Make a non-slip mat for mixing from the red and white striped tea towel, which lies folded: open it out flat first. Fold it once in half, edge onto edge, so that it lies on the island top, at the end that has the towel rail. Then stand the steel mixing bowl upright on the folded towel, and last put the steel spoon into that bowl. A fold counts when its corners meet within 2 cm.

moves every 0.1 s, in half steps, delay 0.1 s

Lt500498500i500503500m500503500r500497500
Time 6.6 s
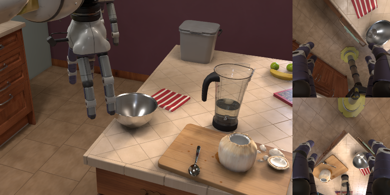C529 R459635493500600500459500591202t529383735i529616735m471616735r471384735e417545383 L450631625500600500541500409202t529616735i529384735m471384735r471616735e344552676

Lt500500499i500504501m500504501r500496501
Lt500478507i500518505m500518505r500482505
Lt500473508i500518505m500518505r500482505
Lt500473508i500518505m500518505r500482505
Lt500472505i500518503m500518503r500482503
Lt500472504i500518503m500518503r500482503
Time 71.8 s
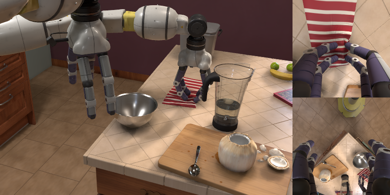C529 R459635493500600500459500591202t529383735i529616735m471616735r471384735e417545383 L557701618502600499594498466025t529525735i529475734m471476734r471527735e438619624

L494502501t500494499i500504500m500504500r500494499
L493502504t500495500i500504501m500504501r500494500
L493502504t500496500i500504500m500504500r500495500
Lt500496500i500504500m500504500r500495500
L498502500t500496500i500504500m500504500r500495500
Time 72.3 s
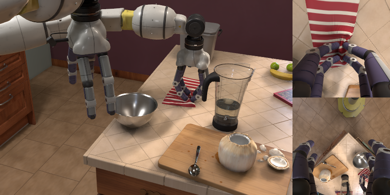C529 R459635493500600500459500591202t529383735i529616735m471616735r471384735e417545383 L555701619502600499594498466008t529516734i529482734m471484734r471518735e436618628

Lt500496501r500495500
Lt500496501i500504501m500504501r500495500
Lt500495500i500504501m500504501r500495500
Lt500494499i500505500m500505500r500494499
Lt500493499i500506499m500506499r500493499
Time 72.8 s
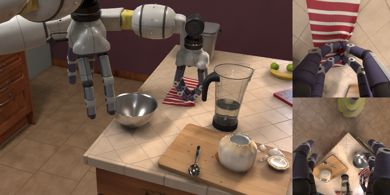C529 R459635493500600500459500591202t529383735i529616735m471616735r471384735e417545383 L555701619502600499594498466000t529512736i529486735m471488735r471514735e436618629

L500504500t500497499i500503499m500503499r500496499
L500502500t500493497i500509497m500509497r500490496
L500498500t500489495i500515494m500515494r500485493
L498490499t500487494i500518493m500518492r500482492
L496480501
L494474501500500498500t500487494
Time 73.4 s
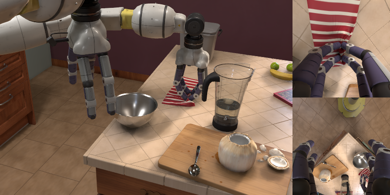C529 R459635493500600500459500591202t529383735i529616735m471616735r471384735e417545383 L554699619502600499594498466000t529511736i529486736m471488736r471513736e435617629

L493474504499500496500
L493480504
L494486501498500499500
hold
L498498500
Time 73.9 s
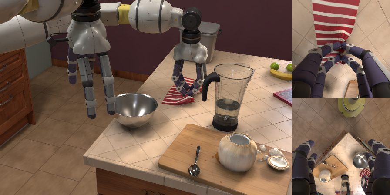C529 R459635493500600500459500591202t529383735i529616735m471616735r471384735e417545383 L553694619504600499594495466000t529511736i529486736m471488736r471513736e432614635

hold
hold
L504504499
L506510499500500502500
L509520496501500504500
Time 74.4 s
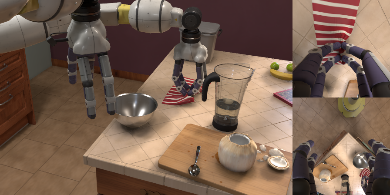C529 R459635493500600500459500591202t529383735i529616735m471616735r471384735e417545383 L553695619504600498594496466000t529511736i529486736m471488736r471513736e433615633

L511524495501498504500
L509524496503500503500
L506522499
L504514499
L500508502
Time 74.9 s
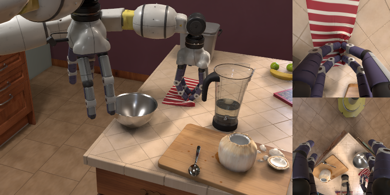C529 R459635493500600500459500591202t529383735i529616735m471616735r471384735e417545383 L555701618501600499594499466000t529511736i529486736m471488736r471513736e437618626

hold
L500502500
hold
hold
L504502499i500517493m500517493
L506502499t500499497i500505496m500505496r500495495
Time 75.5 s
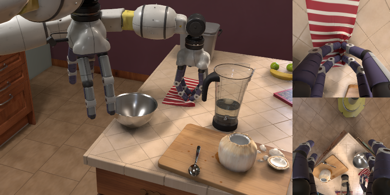C529 R459635493500600500459500591202t529383735i529616735m471616735r471384735e417545383 L555701619501600499594499466000t529511736i529486736m471488736r471513736e437619626

L508502498t500521499i500483499m500482499r500517498
L508502498t500535499i500468499m500466499r500533499
L505500497t500533500i500466501m500464501r500534501
L505500497m500478500r500521500
L506502499i500488500m500490500r500508500
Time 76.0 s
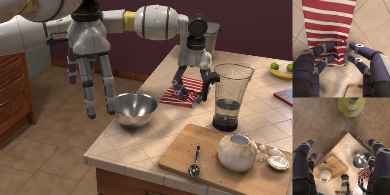C529 R459635493500600500459500591202t529383735i529616735m471616735r471384735e417545383 L557701618501600499594499466063t529545735i529457734m471456735r471544735e438619623

L508502498i500497500m500498500r500502500
L507502496i500498500m500499500
L507502496
L506500499
L506500499i500501500
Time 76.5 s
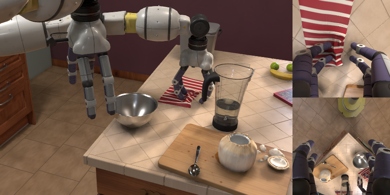C529 R459635493500600500459500591202t529383735i529616735m471616735r471384735e417545383 L559701617501600499594499466071t529548734i529451734m471452735r471548735e440620617

L507502496
L507502496
L508500498m500501500
L508500498i500501500
L506492499
